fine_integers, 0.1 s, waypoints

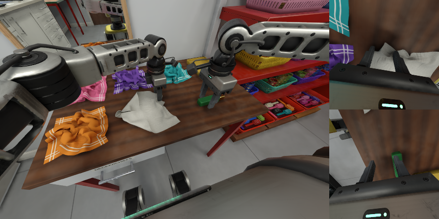R 349 -263 802, 0 0 -100, 100 2 0, 50. L 493 -106 747, 0 0 -100, -100 -2 0, 50. Base. Head -17 50. Camera 113 -23 1099, 61 -19 -77, -30 -96 0
34910,-26338,80185,21947,22430,0,4972,49259,-10605,74698,-22426,21979,85,4957,0,0,0,-3001,8758

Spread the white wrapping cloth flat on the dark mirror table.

34344,-25202,80208,21976,22412,27,4972,49324,-10691,74140,-22419,21973,64,4957,0,-4,-1,-3001,8759
